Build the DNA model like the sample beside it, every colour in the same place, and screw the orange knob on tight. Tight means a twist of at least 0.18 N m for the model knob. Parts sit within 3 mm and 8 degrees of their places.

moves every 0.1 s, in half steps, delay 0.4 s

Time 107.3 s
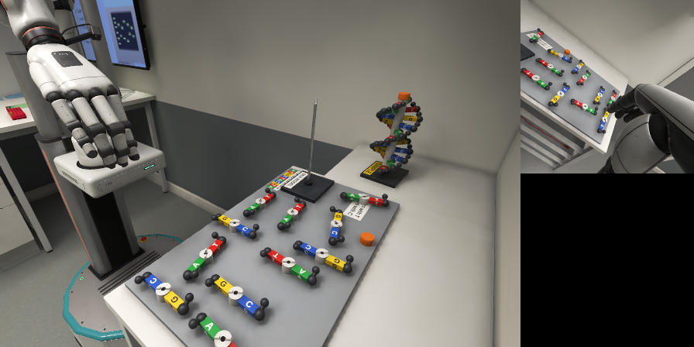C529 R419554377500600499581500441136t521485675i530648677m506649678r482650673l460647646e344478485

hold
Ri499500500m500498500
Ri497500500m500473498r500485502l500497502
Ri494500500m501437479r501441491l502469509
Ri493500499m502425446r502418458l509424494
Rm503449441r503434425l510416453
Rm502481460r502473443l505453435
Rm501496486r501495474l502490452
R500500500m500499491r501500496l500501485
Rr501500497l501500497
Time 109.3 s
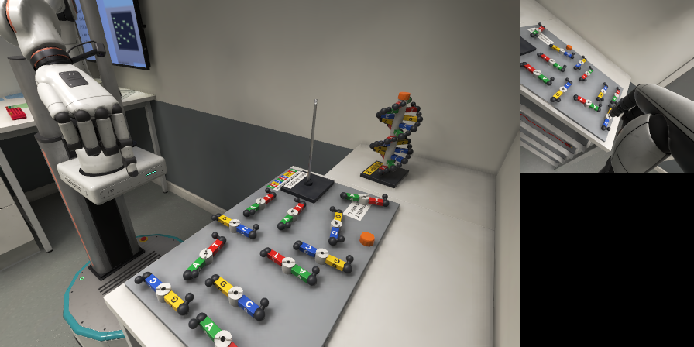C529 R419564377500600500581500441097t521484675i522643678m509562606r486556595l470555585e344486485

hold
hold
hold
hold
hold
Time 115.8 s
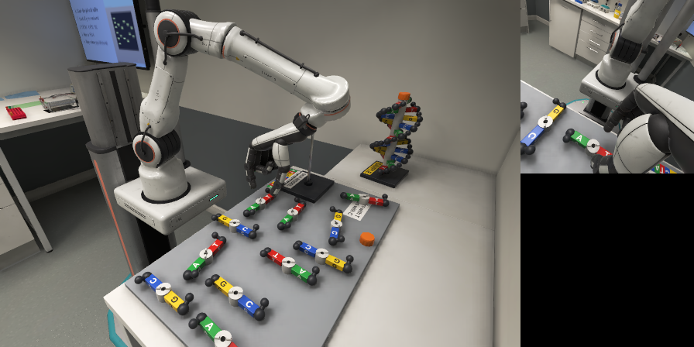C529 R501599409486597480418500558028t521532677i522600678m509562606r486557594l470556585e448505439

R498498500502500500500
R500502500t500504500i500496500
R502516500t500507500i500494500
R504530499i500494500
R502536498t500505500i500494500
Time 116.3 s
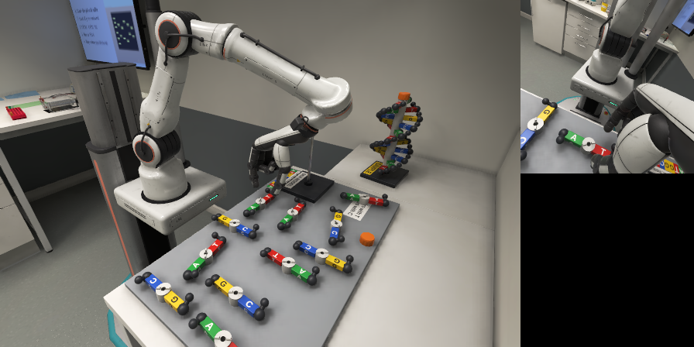C529 R502600411486597482423500564028t521532677i522600678m509562606r486557594l470556585e449505438

R500534500t500505500i500494500
R498526500t500505500i500494500
R498514500t499505500i500493500
Rt499505500i500493500
R498500502t500505500i501493500
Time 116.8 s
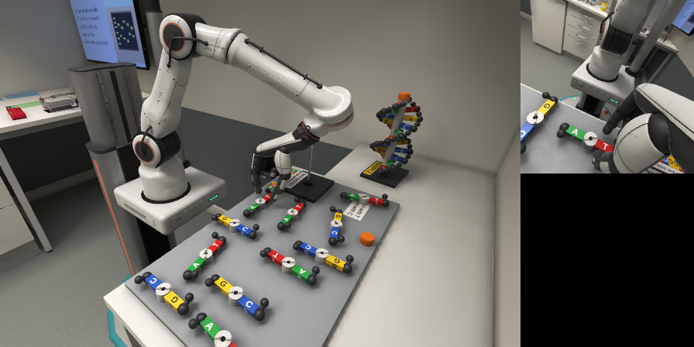C529 R503606411485597483423499564017t522539677i522594678m509562606r486557594l470556585e452507437

Rt500505500i501493500
Rt501504499i501495499
Rt501510497i501489496m500500497r500500497l500500497
Rt502517494i503484493m500499495r500500496l501500496
Rt502519494i503483493r500500496l501501496
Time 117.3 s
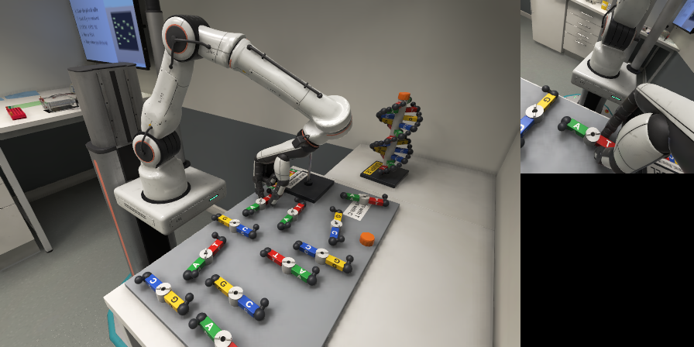C529 R503610411485597483423500564005t521547677i522584679m509562606r486557594l470556585e453507437

Rt502518494m500500495r500500496l501501496
Rm500500495r500500496
Rm500500496r500501496l501501497
R496498499m500500496r500501496l500501497
R494496499m500500496r500501496l500501497
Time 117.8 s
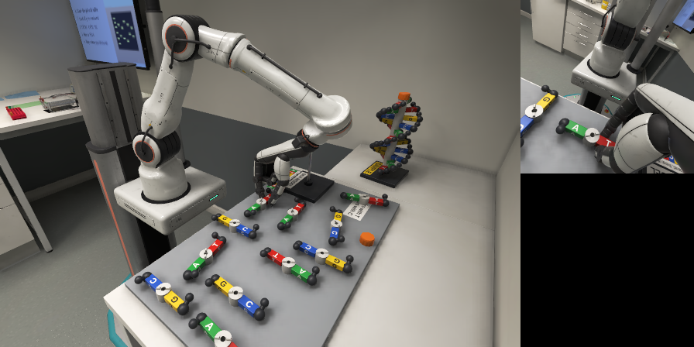C529 R503610411485597483423500564002t521548677i523582678m509561601r486557590l470556581e453507437

Rm500500496r499501496l500501497
Rm500500496r499501497l500501497
hold
Rm500501497r500502498l500501499
R498494500
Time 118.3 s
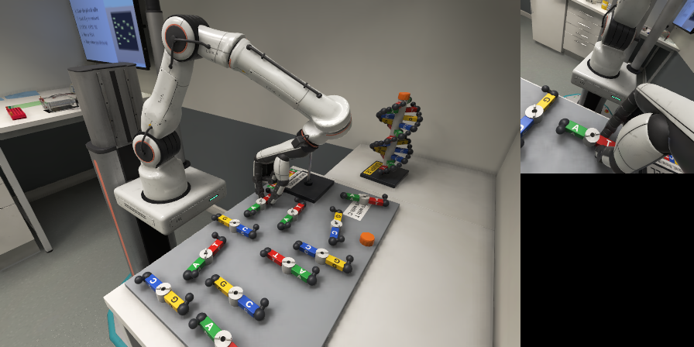C529 R503610411485597483423500564002t521549676i523582678m509562594r486558584l470558575e453507437

R498488500
R498472500
R498452500
R497436493500488500500
R496432481500464500500
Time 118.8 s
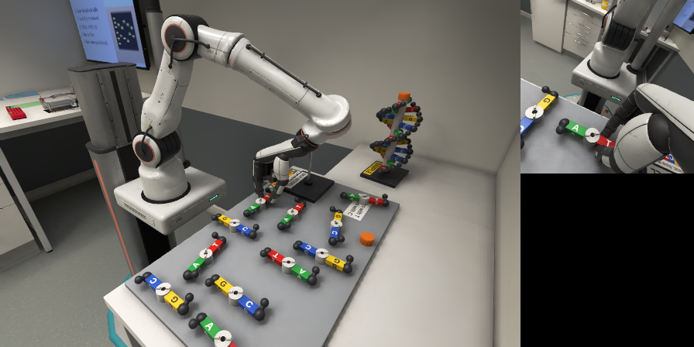C529 R503609411485597483423500564003t521549676i523582678m509563589r486560580l469560573e452507437

R495434474500448500500
R497438475500442502500
R500444480498442502500
R501446484498442502500
R503446488498442502500
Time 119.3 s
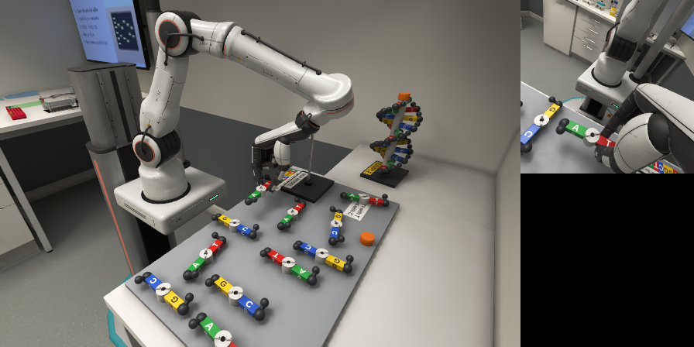C529 R503596409489598482416500554003t521549676i523582678m509563589r486560580l469560572e448505439

R506446491498440502500
R507448495498442502500
R509448498498442502500
R510448500498442500500
R510450502498444500500t503517495m500501500r499501499
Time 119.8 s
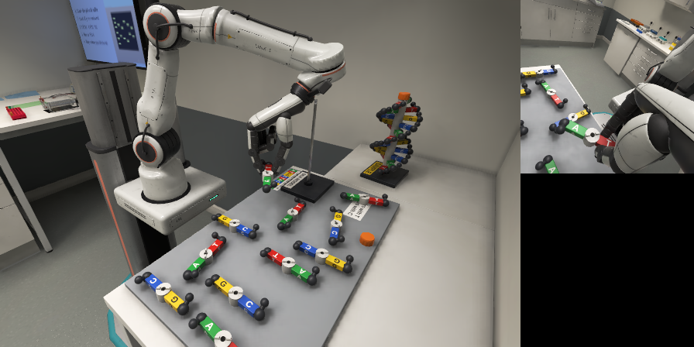C529 R504581404500598479400501502003t521549676i523582678m509563589r486560580l469560572e438501445

R511450506498444500500
R514450509498442500500
R514450511500442498500
R516452512500444498500
R517454514500444498500
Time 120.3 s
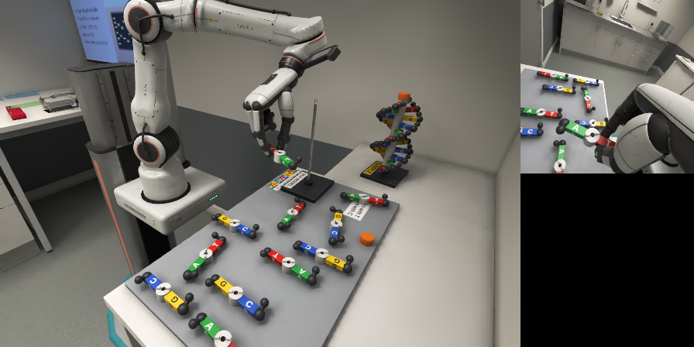C529 R507567403511598481414500449003t521549676i523582678m509563589r486560580l469560572e424498450

R520454519500442498500
R520454519500442498500
R520456521500442498500
R522456521501442496500
R523458524501444496500
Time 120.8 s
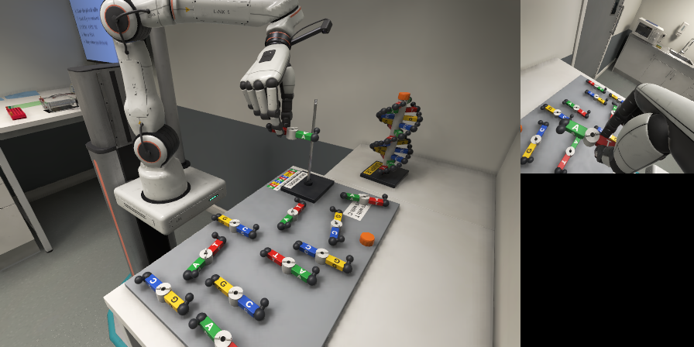C529 R513554407519598490453500412003t521549676i523582678m509564589r485561579l469560572e409497452

R523460526501444496500
R525460528501442496500
R527462528503442497500
R528462529503444497500
R528464529503444497500
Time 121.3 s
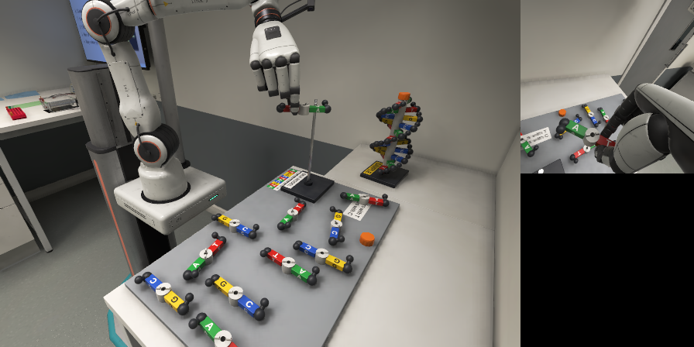C529 R519542414521598501507500400003t521549676i523582678m509564589r485561579l469560572e398498452

R528466531503444497500
R525472526503448497500
R520480519503462497500
R512488511503478497500
R505494505503490497500t504517495
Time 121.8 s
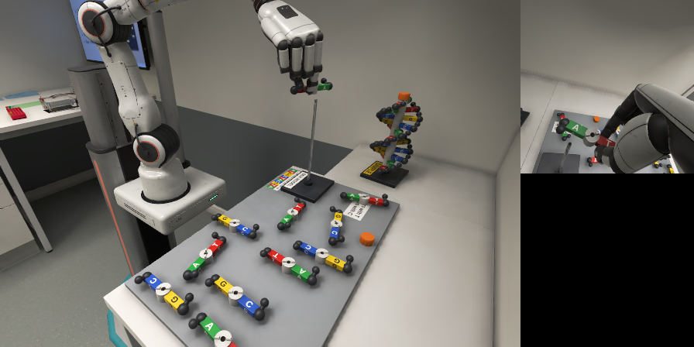C529 R527532422517598512557500418003t521548676i523582678m509564589r485561579l469560572e395499454

hold
hold
hold
hold
hold
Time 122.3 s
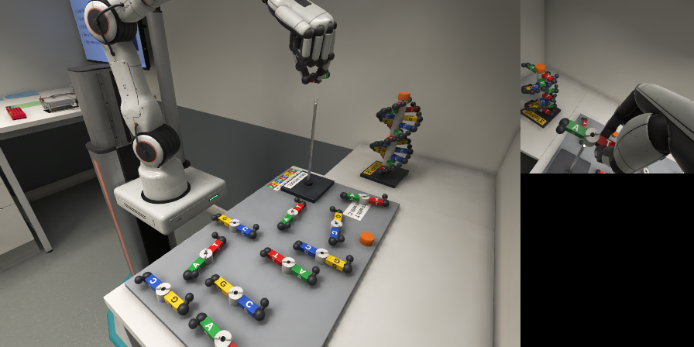C529 R532528427513598517580500440003t522548676i523582678m509564589r485561579l469560572e398498455

R498500498
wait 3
R502524500495496503500
R506546499493494505500
R506548499493496503500
R500534500496498501500
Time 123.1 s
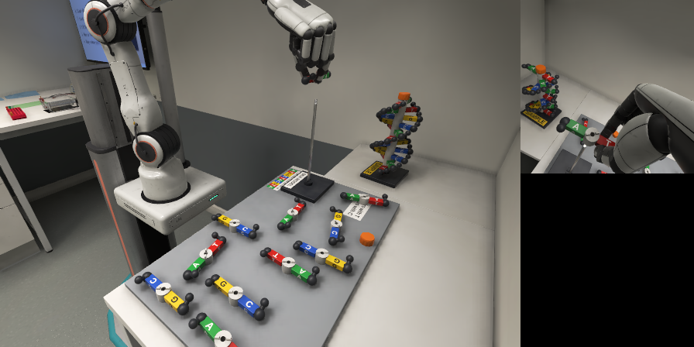C529 R532528427514597518580500440003t522548676i523582678m509564589r485561579l469560572e398498455

R498522502
R498516500
R498514498500500500500
R498512498
R498508500
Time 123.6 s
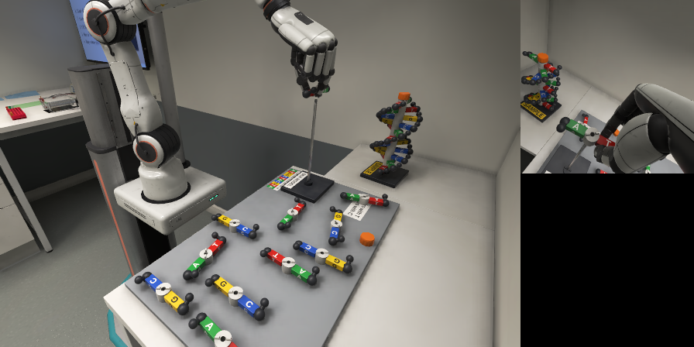C529 R533537427511598514582499442003t522548676i523582678m509564589r485561579l469560572e398498455

hold
hold
hold
hold
hold
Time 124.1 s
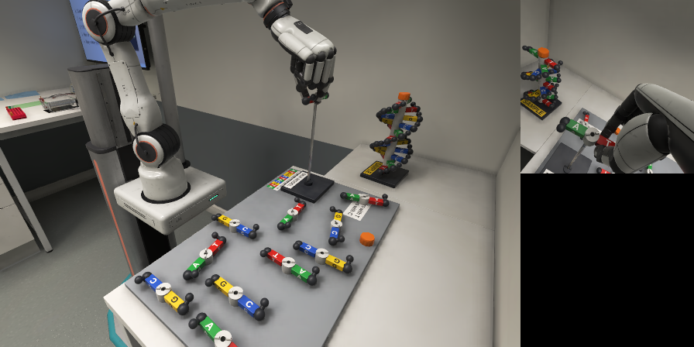C529 R533541427510599514582499442003t522548676i523582678m509564589r485561579l469560572e397498455

R498502498
R497506497
R497512497
R498514498502500498500
R498518500
R496524499502500498500
R497534497503500497500
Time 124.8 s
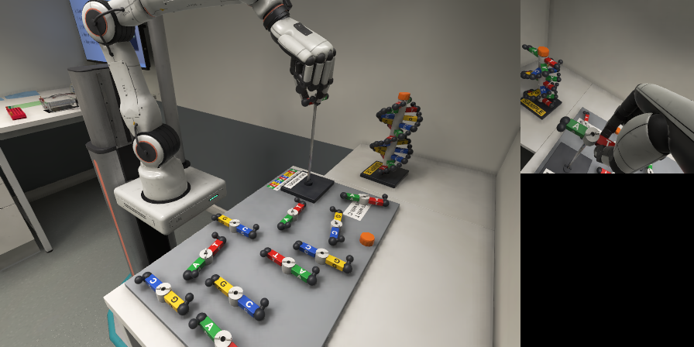C529 R532542427510599514582499442003t522548676i523582678m509564589r485561579l469560572e397499455

R498548498
R498562498
R498568500
R498566500
R498566500
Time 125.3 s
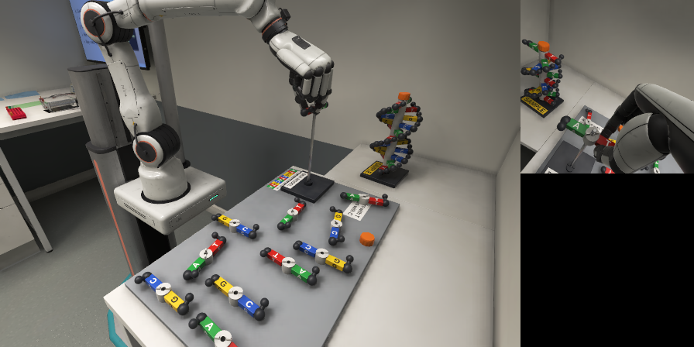C529 R532550427512598516582499443003t523548676i523582678m509564589r485561579l469560572e395499456

R497566497t501518494
R497566497
R498566498
R498568498
R497566497
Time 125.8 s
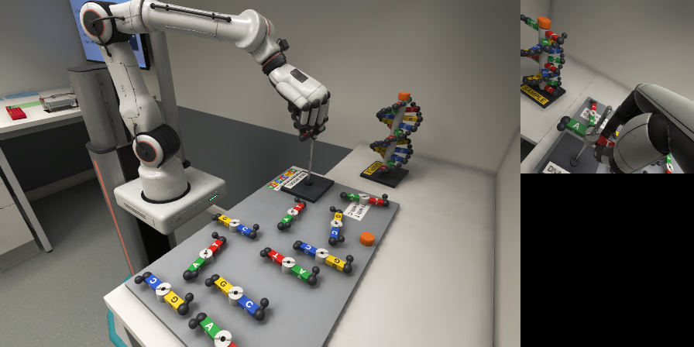C529 R533568427512598516582499443003t523548676i523582678m509564589r485561579l469560572e395499456

R497564497
R497566497
R497566497
R497564497
R497548497502500498500
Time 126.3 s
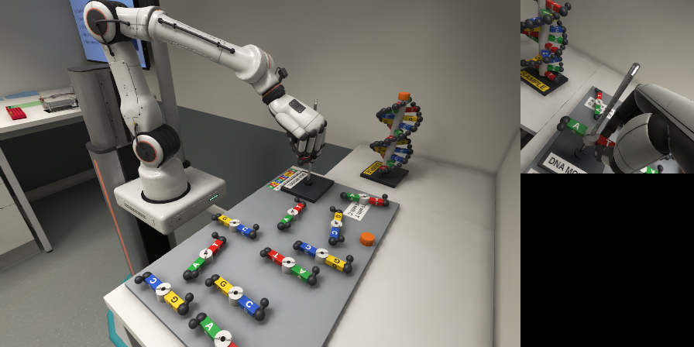C529 R533587427512598516582499443003t522549676i523582678m509564589r485561579l469560572e397498455

R497530497
R497514495502502498500
R497508497
hold
hold
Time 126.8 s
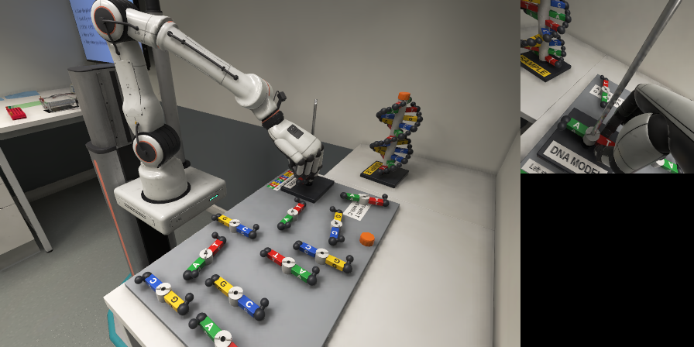C529 R533602427513598517582500443003t522549676i523582678m509564589r485561579l469560572e403497454

hold
R497500497t500508498i501491498
Rt499500500i500499500
Rt500499500i500501500
R498496498t500499500i500501500
R498488498t500498499i500502499
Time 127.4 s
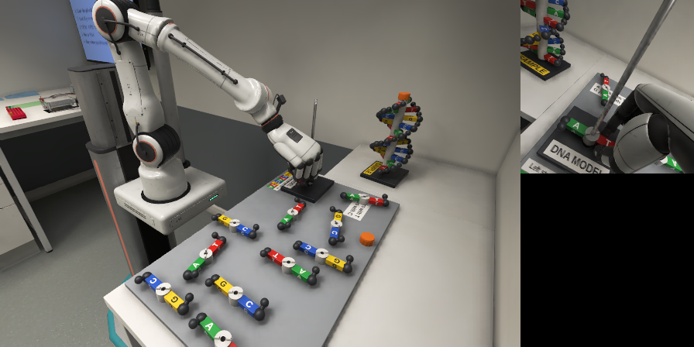C529 R532604427513597518582500442003t523549676i523582678m509564589r485561579l469560572e404497454

R498478500t500498499i500502499
R498464500t500492500i499510499m500497504r500500504l501497503
R497454493t499487500i498514500m500499505r500498505l500498504
R480458459t499489501i499513501m500499510r500497510l501497508
R464468420m500500508l501499505
